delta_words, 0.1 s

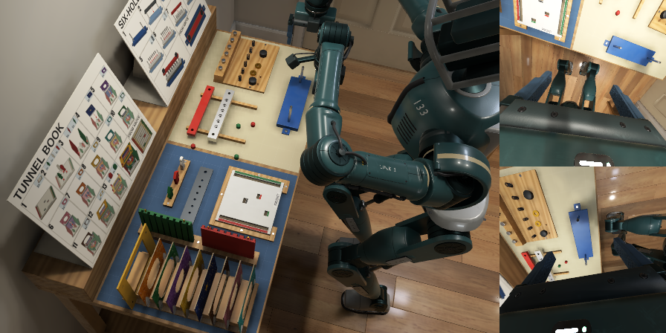R 218 1045 1105, 0 100 -2, 98 0 -20, 110. L 216 983 840, 0 100 0, 19 0 98, 110. Base. Camera 2067, 3 84 54, 100 -4 0

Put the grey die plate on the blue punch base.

R right 0 tipaway 0 L right 0 tipaway 0 B529528491
